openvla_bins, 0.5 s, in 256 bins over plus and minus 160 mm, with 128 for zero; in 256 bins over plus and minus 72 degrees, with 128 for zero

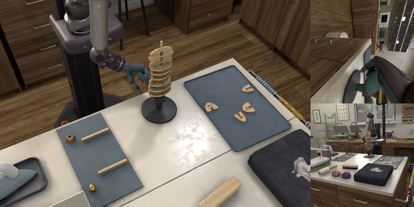R -43 -68 1408, 48 87 13, 75 -48 46, 25, tips 14 18 125, 16 71 129, 6 43 73, -10 40 65, -22 39 58. Base. Camera 1950, 1 -66 -75

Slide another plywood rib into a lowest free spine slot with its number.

156 108 121 131 115 131 119 128 128 128 128 131 127 128 128 128 128 128 129 129 128 129 128 128 128
